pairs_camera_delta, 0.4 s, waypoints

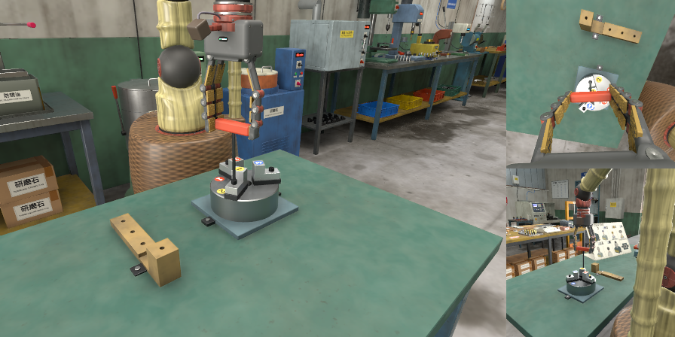R -36 -81 605, -2 91 42, -83 -25 50, 79. Camera 388, 2 -91 -41

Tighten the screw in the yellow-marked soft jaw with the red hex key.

position x=+0 y=+1 z=+0 rotation rx=-1.1 ry=+48.9 rz=+21.8 grip=-9
